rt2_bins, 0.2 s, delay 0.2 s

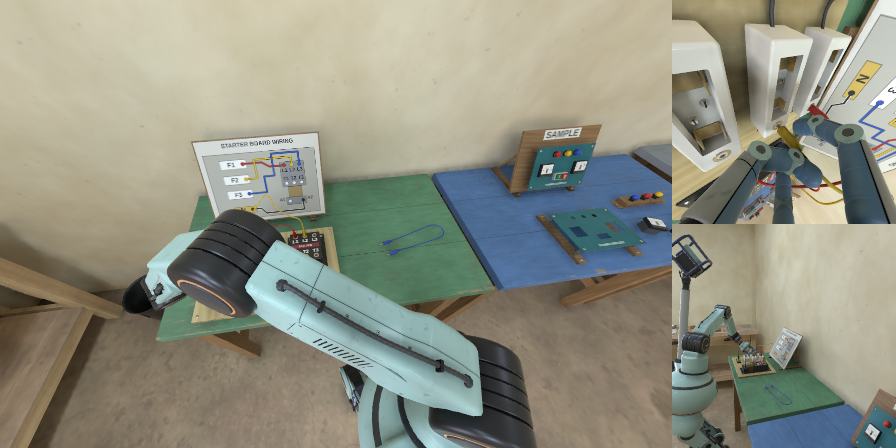R 483 352 67, 55 -49 -67, 53 -42 74, 31, tips 0 29 103, 18 9 142, -19 9 143. Base. Head -20 53. Camera 42 185 718, 56 -20 -80, -34 -94 0

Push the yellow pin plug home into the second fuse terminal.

0 128 128 128 128 128 128 209 128 128 128 129 129 129 127 129 129 128 128 128 128 128
